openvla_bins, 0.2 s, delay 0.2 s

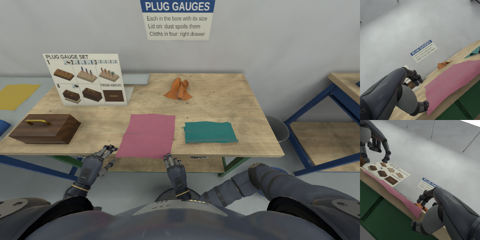R -56 203 589, -30 -37 88, -18 -88 -43, 47, tips 15 16 124, 24 78 125, 6 77 125, -10 41 66, -22 39 60. L -300 160 541, 21 -21 95, -19 95 25, 47, tips 15 -16 124, 24 -78 125, 6 -78 125, -10 -40 66, -22 -39 60. Base. Head 0 54. Camera 1493, 0 -58 -81

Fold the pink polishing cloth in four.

128 129 130 128 128 128 124 128 128 128 128 128 128 128 128 128 128 128 128 128 128 128 128 137 140 138 131 127 125 128 128 128 128 128 128 128 128 128 128 128 128 128 128 128 128 128 128 128 128
